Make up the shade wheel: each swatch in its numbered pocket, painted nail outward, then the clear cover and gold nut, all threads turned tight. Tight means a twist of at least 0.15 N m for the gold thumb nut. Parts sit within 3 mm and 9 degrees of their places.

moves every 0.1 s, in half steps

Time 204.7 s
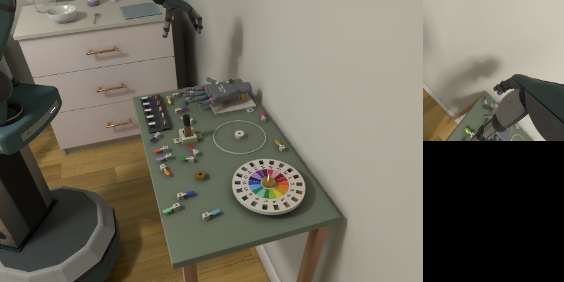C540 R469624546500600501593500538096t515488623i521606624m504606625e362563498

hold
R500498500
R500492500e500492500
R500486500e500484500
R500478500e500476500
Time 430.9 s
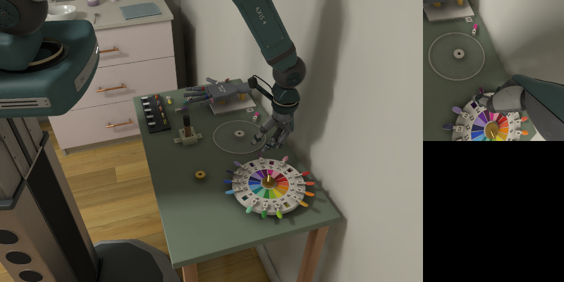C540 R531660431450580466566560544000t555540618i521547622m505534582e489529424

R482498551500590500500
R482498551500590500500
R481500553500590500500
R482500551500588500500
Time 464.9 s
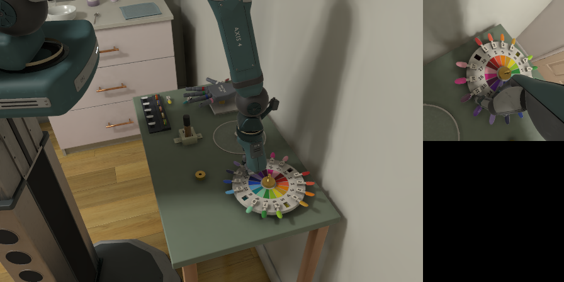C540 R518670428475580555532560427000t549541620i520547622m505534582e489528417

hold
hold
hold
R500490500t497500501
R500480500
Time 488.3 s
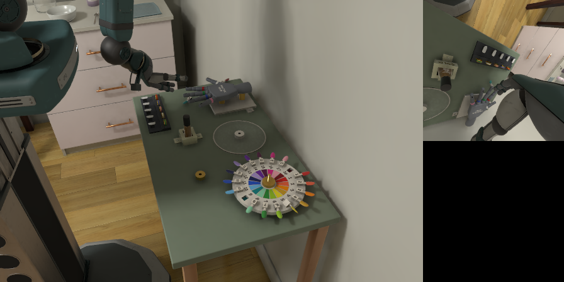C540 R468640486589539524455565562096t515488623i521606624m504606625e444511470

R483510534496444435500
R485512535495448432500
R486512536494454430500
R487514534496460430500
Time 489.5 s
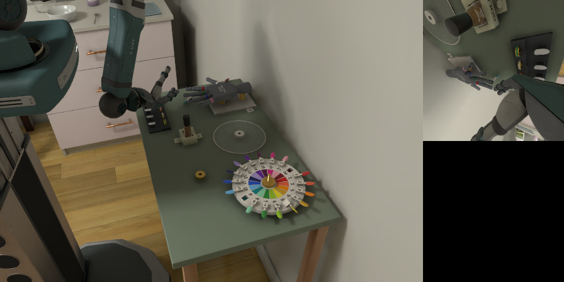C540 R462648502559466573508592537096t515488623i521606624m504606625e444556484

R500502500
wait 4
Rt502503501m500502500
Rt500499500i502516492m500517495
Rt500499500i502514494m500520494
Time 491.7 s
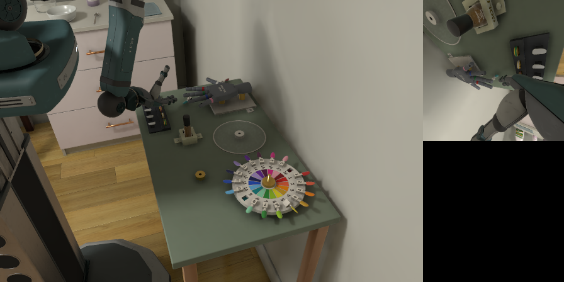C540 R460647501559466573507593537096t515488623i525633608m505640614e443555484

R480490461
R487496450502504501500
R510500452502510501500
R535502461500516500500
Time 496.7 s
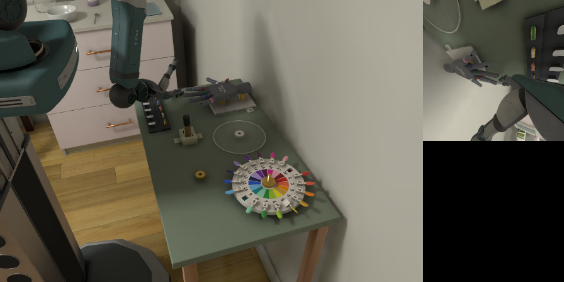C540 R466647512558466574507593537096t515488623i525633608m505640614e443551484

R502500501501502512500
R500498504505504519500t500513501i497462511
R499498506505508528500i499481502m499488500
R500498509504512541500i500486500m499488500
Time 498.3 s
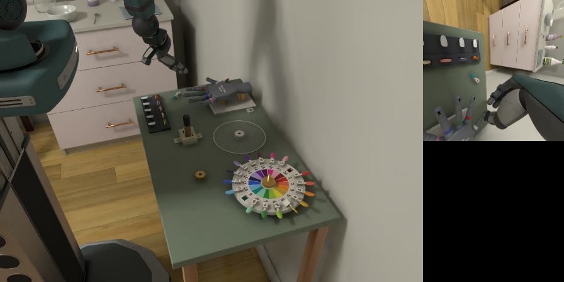C540 R470649521568573500458539582012t516533622i521557624m504562624e436513477

R509502519493566550500t499497501i500504501m500501501
R511502520491568544500t499495502i500506501m500502501
R513504519490570542500i500507502
R513504519489574539500
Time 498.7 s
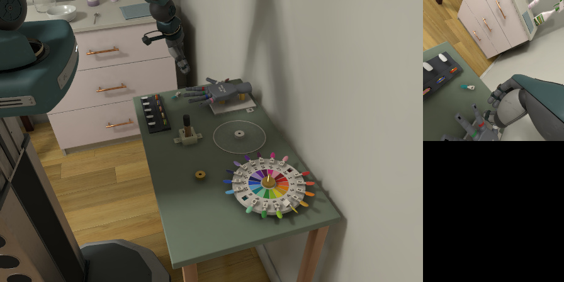C540 R471650524532590470491535593018t515530624i521563625m504564625e438515477

R512508516486574536500
R512510516485574533500
R513514515483576528500
R514518513483572523500
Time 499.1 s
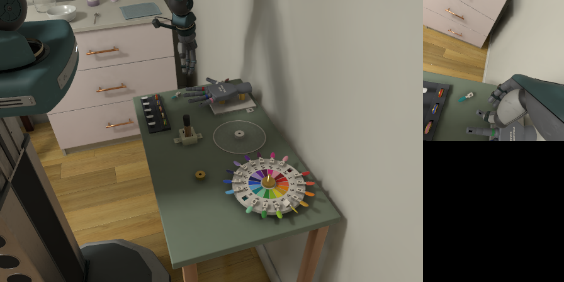C540 R472651527494589455526545586020t515529624i521564625m504564625e442524479

R513522510483562519500
R508532508485550513500
R507542505490538509500
R504540502494520504500
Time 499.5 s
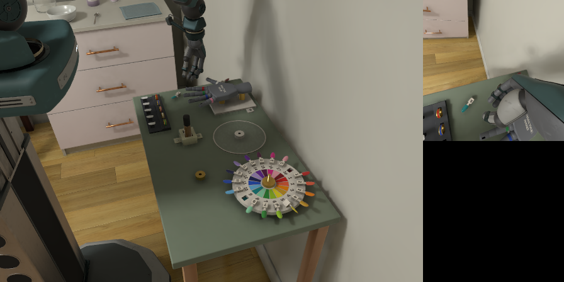C540 R473658529461580455553559561020t515529624i521564625m504564625e445537481

R502530501499508502500
R500518500
R498510499
hold
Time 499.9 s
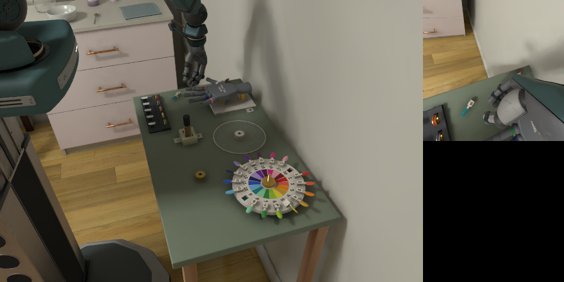C540 R474663530459580456555560558020t515529624i521564625m504564625e446541481

hold
hold
Rt507506500i500493500m500493500
Rt515516497i500487497m501483491
Rt514515497i500486496m501483491
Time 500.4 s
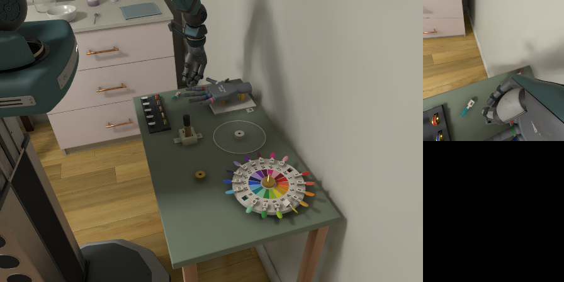C540 R473663529459580456555560558001t525538623i521555624m505553621e446541481

R500500500500500500500t512511497i499489496m501484489
Rt510504498m500485488
Rt509503499m501486488
Rt507502499m500490489
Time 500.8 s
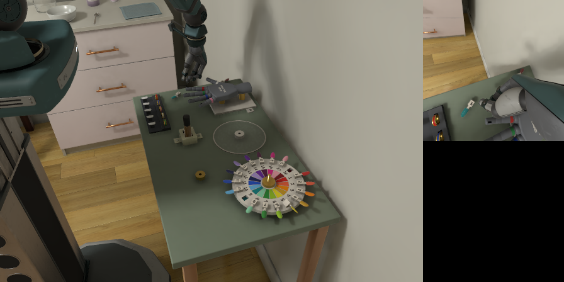C540 R473663530459580456555560558000t536544621i520548621m505536608e446541481

Rt506501499m500495491
Rt506500498m500498493
Rt506500498m500499494
Rt506500498m500500494
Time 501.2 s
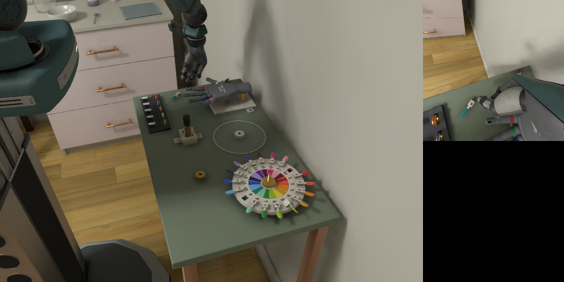C540 R473663530459580456555560558000t545545619i520547621m505531597e446541481

Rt506500499m500500494
R501498498t506500499m500500494
R501492498t506500498m500501494
R498486499500496500500t506501498m500501494
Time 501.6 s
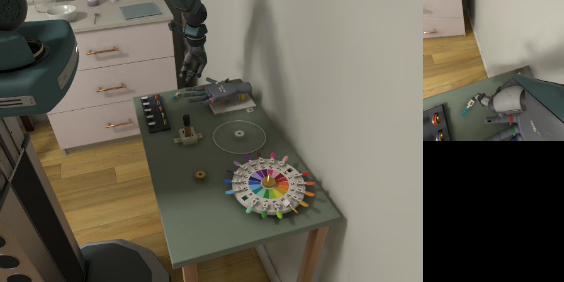C540 R473662529459580456554560559000t552545617i520547621m505531589e446541481

R482490496500482500500m500501494
R468502493500470500500m500502494
R474528495500476500500m500501496
R486548498500488500500
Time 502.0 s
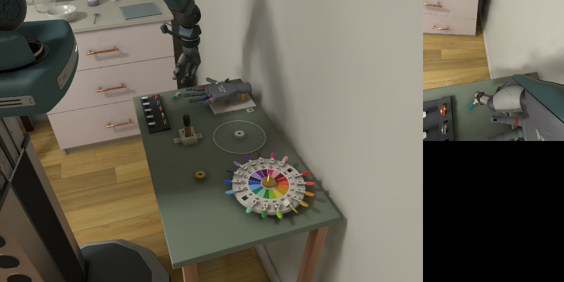C540 R469663528466580450545560566000t555546616i520547621m505533582e444539482

R496550498500496500500
R498536499
R498518499
R500508500
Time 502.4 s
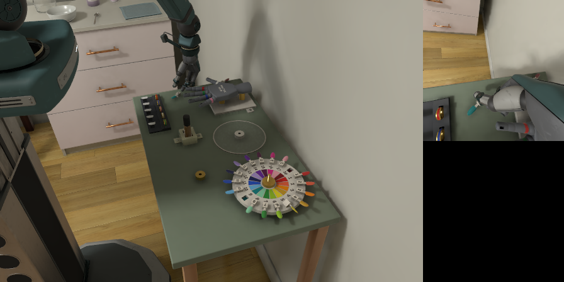C540 R468671528467580450544560567000t556546616i520547621m505533582e444546483

hold
hold
hold
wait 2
R498502495t500499500
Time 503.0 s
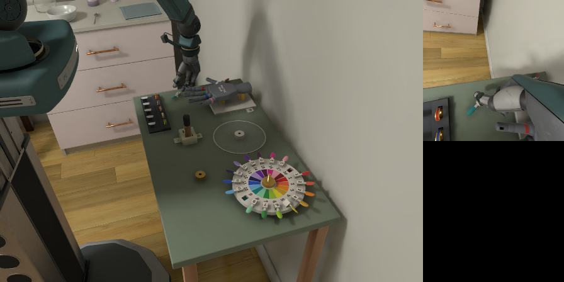C540 R469672528467580450544560567000t556546616i520547621m505533582e444546483

R496504489
R494514489500498500500
R495524491t500499500
R493524497t500499500
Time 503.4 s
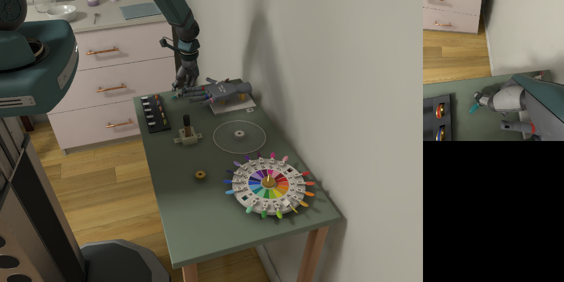C540 R467675526468580449543560567000t556545616i520547621m505533582e444548483

R495516502t500499500
R495508502t500499500
Rt500499500
hold
R500500500
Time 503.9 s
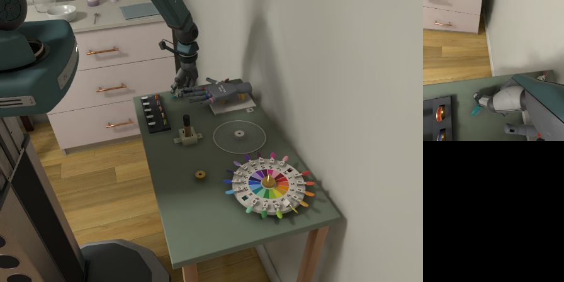C540 R467677527468580449543560567000t556543616i520547621m505533582e444549484

hold
hold
Rt497502500
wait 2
Rt497502500
hold
Rt497502500
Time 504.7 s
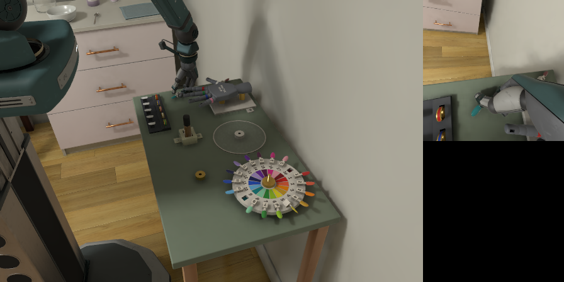C540 R467677527468580449543560567000t552545617i520547621m505533582e444549484

Rt497502500
hold
Rt497502500
Rt497502500
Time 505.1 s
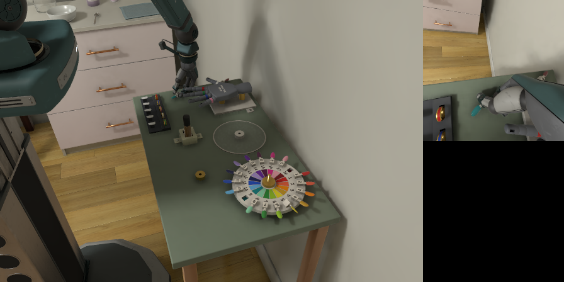C540 R467677527468580449543560567000t549548617i520547621m505533582e444549484

hold
Rt497502500
Rt497502500
Rt498503499
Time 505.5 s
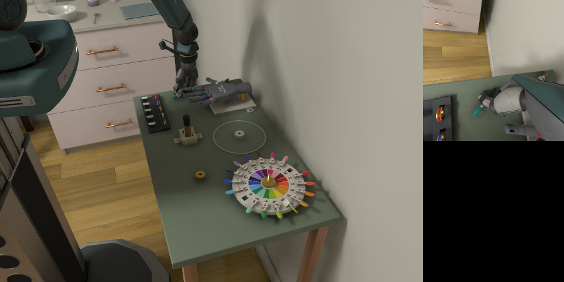C540 R467677527468580449543560567000t546549617i520547621m505533582e444549484

R500498500
R500490500t499502500
R500480500
R501462498t499500501
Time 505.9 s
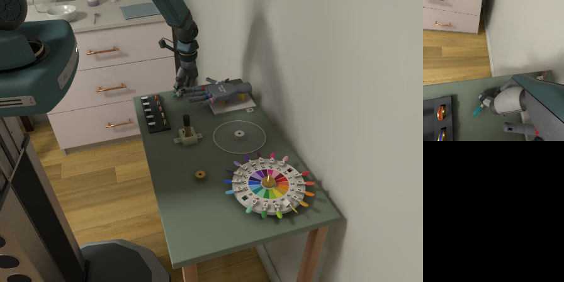C540 R467675527468580450543560567000t546550617i520548621m505533582e444547484

R503446493
R512430473500502500500
R521428448
R533440416499504502500
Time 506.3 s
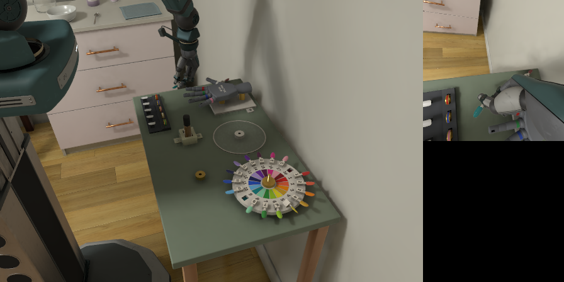C540 R469662521467580450544560567000t546549618i520548621m505533582e445533480

R544458390499506502500
R550474376499506502500
R552484372499508502500
R553490370499510502500
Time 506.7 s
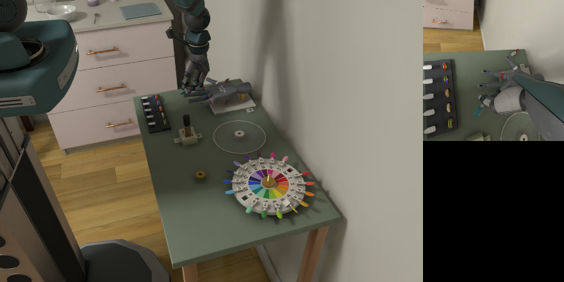C540 R477655500465580451547560565000t546549618i520548621m505533582e454521468

R553492370499512502500
R553494370500512500500
R553496370500514500500
R551500370499514502500
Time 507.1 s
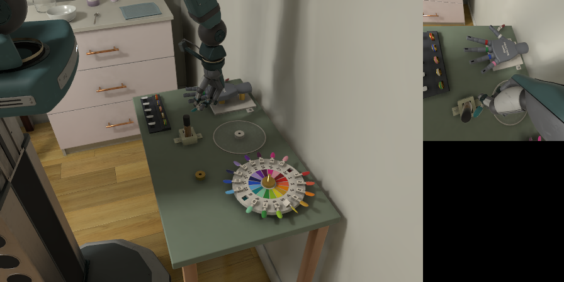C540 R489654469460580455553560560000t546549618i520548621m505533582e463516452

R553500370499514502500
R555500371500516500500
R553502370500516500500
R553504370500514500500
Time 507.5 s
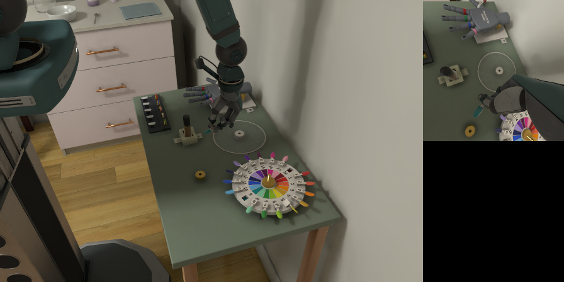C540 R500654441455580460559560553000t546549618i520548621m505533582e471515433

R553506370500514500500
R555506371500514500500
R552510372500512500500
R548516381500510500500
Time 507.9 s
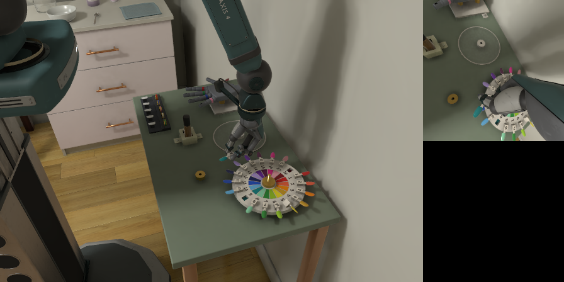C540 R511655414451579465564561547000t546549618i520548621m505533582e476519414

R544524395500508500500
R533536421
R521546448501502498500
R511544476
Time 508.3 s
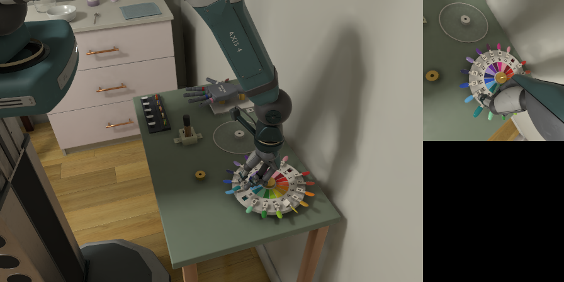C540 R517661397449579467566561544000t546549618i520548621m505533582e479529403

R506536492
R502522501
R499510502
R499502502500500500500
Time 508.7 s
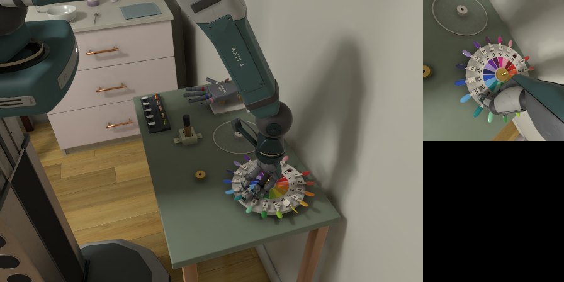C540 R518668395449580467566560544000t546549618i520548621m505533582e480534402

hold
R500500500
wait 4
R498504499500498500500
R497506501500494500500
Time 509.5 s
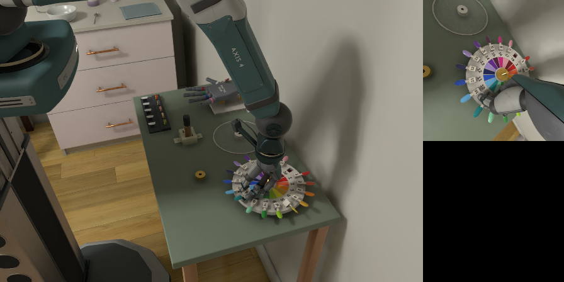C540 R518668395449580467566561544000t546549618i520548621m505533582e480534402

R497508501
R497508501
R501506498
R503502497
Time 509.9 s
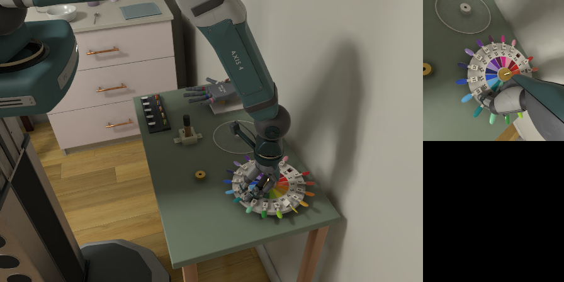C540 R518669395450580466565561546000t546549618i520548621m505533582e481535402

R501502498
R499502502
R499502502
R500502500
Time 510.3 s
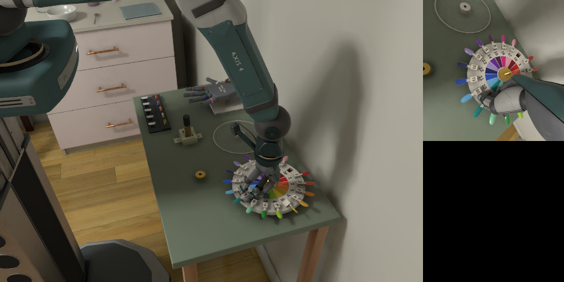C540 R518670395450580466565561546000t546549618i520548621m505533582e481536402

R501502498
hold
hold
Rt502496501
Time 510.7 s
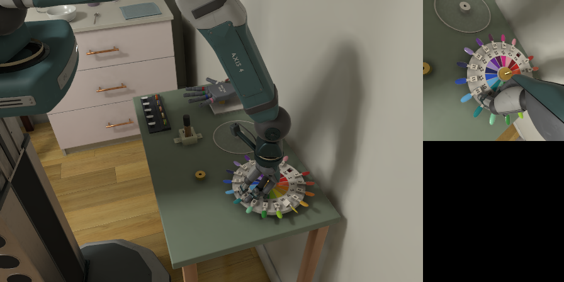C540 R518670395450580466565561546000t546549618i520548621m505533582e481536402

hold
Rt502496501
Rt502496501
Rt501496501
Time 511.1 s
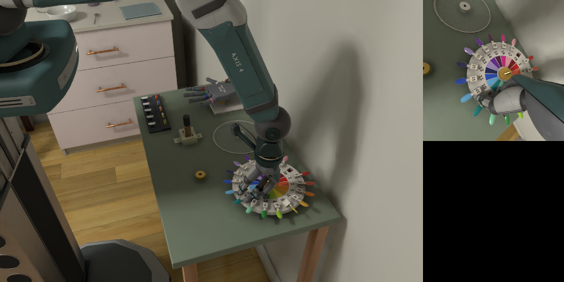C540 R518670395450580466565561546000t548545619i520547621m505533582e481536402

Rt501496501
Rt501497501
hold
Rt501498501
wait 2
R500492500t500499500
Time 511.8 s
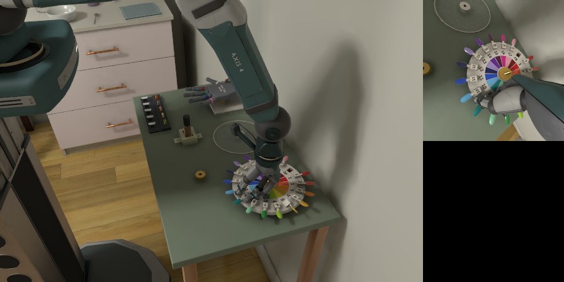C540 R518670395450580466565561546000t550540620i520547621m505533582e481536402

R500480500
R500466500
R499456506500496500500
R496448529500482500500
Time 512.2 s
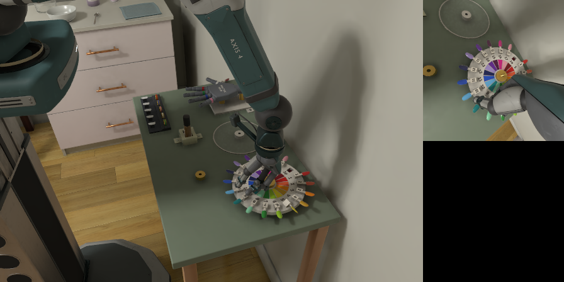C540 R518662396451580464564560547000t550539620i520547621m505533582e480530403

R490446557500466500500
R485452589500446500500
R482462615500430500500
R479470631499420502500
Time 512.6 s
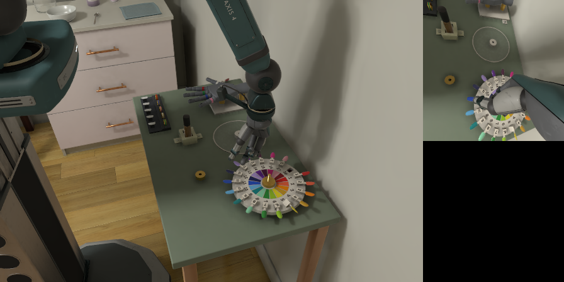C540 R516653416471580447539560570000t550539620i520547621m505533582e476520415

R477476636499414502500
R474480637500412500500
R474482637500414500500
R475482636500416500500
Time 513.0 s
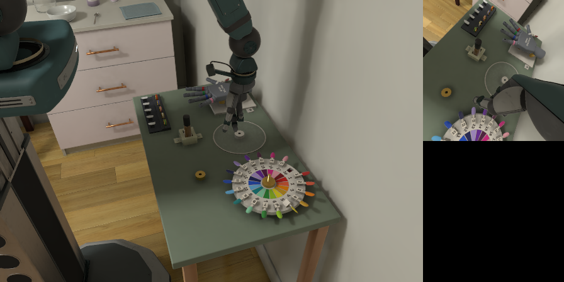C540 R512649445508580440489560579000t550539620i520547621m505533582e471515435

R476482634500416500500
R477484632500416500500
R477486632500418500500
R478486630500420500500
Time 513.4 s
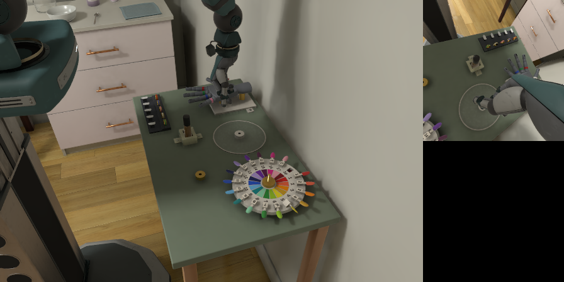C540 R508645474541580456445560558000t550539620i520547621m505533582e463514452

R478486630500422500500
R480484629500422500500
R482484630500424500500
R483486628500426500500
